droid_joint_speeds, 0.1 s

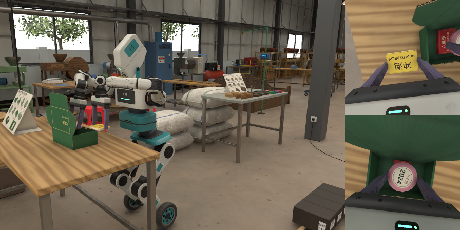R joints 116 9 -107 77 -75 78 -115, 546 -12 114, 25 -1 -97, -1 -100 1, 105. L joints 120 40 -106 88 -71 91 -135, 513 228 147, 9 0 -100, 0 -100 0, 104. Torso joints 227. Base. Camera 1410 1633 556, -72 -67 -21, -68 73 0

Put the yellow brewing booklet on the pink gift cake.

[-0.30, -0.06, -0.16, 0.02, -0.25, -0.28, 0.13, 0.26, -0.01, 0.00, 0.00, 0.00, 0.00, 0.00, -0.01, 0.24, 0.001, 0.000, 0.000, 0.00]
